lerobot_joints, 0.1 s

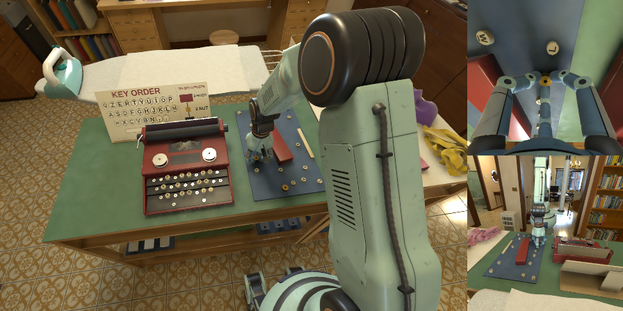R joints -6 36 105 -2 31 -54, 469 52 843, 0 0 -100, 48 88 0, 17, tips 0 -16 146, 15 9 146, -15 9 146. Torso joints 277. Base. Head -8 56. Camera 43 200 1515, 55 -8 -83, -14 -99 0
{"j1.pos": -6.1, "j2.pos": 35.5, "j3.pos": 105.3, "j4.pos": -1.8, "j5.pos": 31.4, "j6.pos": -53.9, "grip.pos": 12, "thumb_x.pos": 0.0, "thumb_y.pos": -15.7, "thumb_z.pos": 146.5, "index_x.pos": 14.8, "index_y.pos": 8.8, "index_z.pos": 146.1, "middle_x.pos": -14.7, "middle_y.pos": 8.7, "middle_z.pos": 146.4, "t1.pos": 277.2, "forward.pos": 0.0, "left.pos": 0.0, "turn_left.pos": 0.0, "pan.pos": -7.9, "tilt.pos": 56.1}

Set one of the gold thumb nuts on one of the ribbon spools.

{"j1.pos": -6.1, "j2.pos": 34.8, "j3.pos": 105.4, "j4.pos": -1.8, "j5.pos": 32.1, "j6.pos": -54.2, "grip.pos": 2, "thumb_x.pos": 0.0, "thumb_y.pos": -13.7, "thumb_z.pos": 145.0, "index_x.pos": 12.3, "index_y.pos": 7.4, "index_z.pos": 144.6, "middle_x.pos": -11.7, "middle_y.pos": 7.2, "middle_z.pos": 144.9, "t1.pos": 277.2, "forward.pos": 0.2, "left.pos": 0.0, "turn_left.pos": 0.0, "pan.pos": -7.9, "tilt.pos": 56.0}
